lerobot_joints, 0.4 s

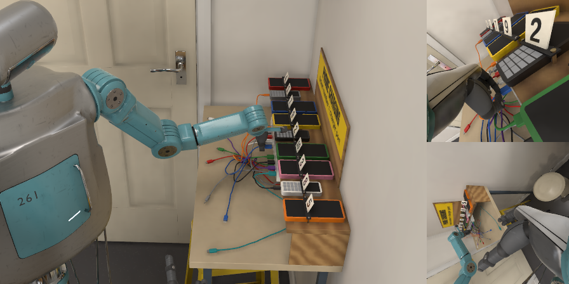R joints 55 7 -64 57 -60 63 -124, 431 123 202, -59 78 21, 35 48 -80, 96, tips 15 -12 123, 21 106 124, 4 106 125. L joints 0 35 53 76 -15 -86 78, 160 771 78, 7 13 -99, 66 -75 -5, 0, tips 15 -38 106, 19 -52 108, 7 -44 67. Torso joints 415. Base. Camera 986 -415 1072, -55 62 -56, 75 67 0
{"right_j1.pos": 54.7, "right_j2.pos": 7.5, "right_j3.pos": -64.1, "right_j4.pos": 56.9, "right_j5.pos": -59.6, "right_j6.pos": 62.6, "right_j7.pos": -123.9, "right_grip.pos": 100, "right_thumb_x.pos": 15.1, "right_thumb_y.pos": -12.0, "right_thumb_z.pos": 123.1, "right_index_x.pos": 21.2, "right_index_y.pos": 105.7, "right_index_z.pos": 124.2, "right_middle_x.pos": 4.1, "right_middle_y.pos": 106.3, "right_middle_z.pos": 125.3, "left_j1.pos": 0.5, "left_j2.pos": 34.8, "left_j3.pos": 53.1, "left_j4.pos": 75.5, "left_j5.pos": -14.6, "left_j6.pos": -86.0, "left_j7.pos": 78.4, "left_grip.pos": 0, "left_thumb_x.pos": 15.4, "left_thumb_y.pos": -38.1, "left_thumb_z.pos": 106.3, "left_index_x.pos": 19.0, "left_index_y.pos": -51.9, "left_index_z.pos": 108.5, "left_middle_x.pos": 6.9, "left_middle_y.pos": -44.4, "left_middle_z.pos": 66.8, "t1.pos": 415.2, "forward.pos": 0.0, "left.pos": 0.0, "turn_left.pos": 0.0}

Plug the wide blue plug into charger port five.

{"right_j1.pos": 54.8, "right_j2.pos": 7.2, "right_j3.pos": -64.0, "right_j4.pos": 56.4, "right_j5.pos": -59.5, "right_j6.pos": 62.7, "right_j7.pos": -124.1, "right_grip.pos": 100, "right_thumb_x.pos": 15.0, "right_thumb_y.pos": -12.0, "right_thumb_z.pos": 123.1, "right_index_x.pos": 21.2, "right_index_y.pos": 105.6, "right_index_z.pos": 124.3, "right_middle_x.pos": 4.0, "right_middle_y.pos": 106.3, "right_middle_z.pos": 125.3, "left_j1.pos": 0.7, "left_j2.pos": 35.3, "left_j3.pos": 52.5, "left_j4.pos": 74.9, "left_j5.pos": -14.2, "left_j6.pos": -85.7, "left_j7.pos": 78.7, "left_grip.pos": 0, "left_thumb_x.pos": 18.5, "left_thumb_y.pos": -47.6, "left_thumb_z.pos": 100.8, "left_index_x.pos": 21.0, "left_index_y.pos": -41.4, "left_index_z.pos": 102.0, "left_middle_x.pos": 6.9, "left_middle_y.pos": -44.4, "left_middle_z.pos": 63.8, "t1.pos": 415.3, "forward.pos": 0.1, "left.pos": 0.1, "turn_left.pos": 0.0}
